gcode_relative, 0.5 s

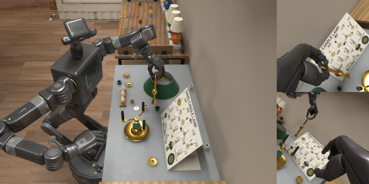R 324 -374 340, 36 54 -76, 42 64 65, 28, tips 15 17 124, 15 76 126, 7 44 74, -10 41 66, -21 39 59. L 452 65 414, 0 0 -100, -100 6 0, 15, tips 15 -31 124, 25 -61 125, 5 -61 125, -10 -43 56, -22 -42 51. Base. Camera 681 -864 1197, -24 69 -69, 94 33 0

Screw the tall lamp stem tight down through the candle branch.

T1 G91 G1 X-0.6 Y-0.2 Z0.1 A0.0 B0.0 C0.0 S27.3
T2 G91 G1 X-51.7 Y-73.8 Z-27.3 A0.0 B0.0 C0.0 S0.6
